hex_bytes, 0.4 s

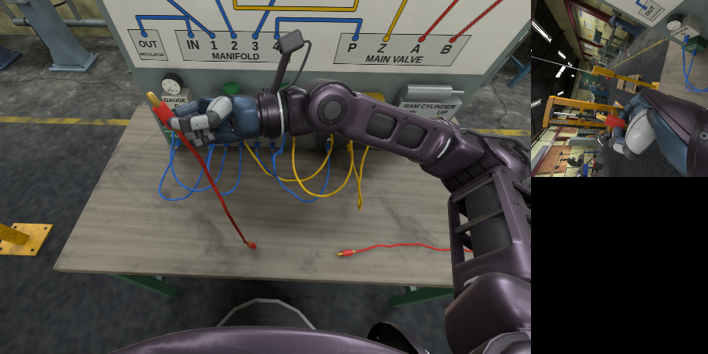R -119 190 201, -73 -25 -63, -67 44 60, 3, tips 14 27 90, 15 48 91, 5 38 52, -9 35 47, -18 35 42. Base. Head 2 56. Camera 1444, 0 83 56, 100 0 0

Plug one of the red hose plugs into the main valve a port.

7F080780D800800800FFF800800800800800800800800800800800800800800800800800800800800
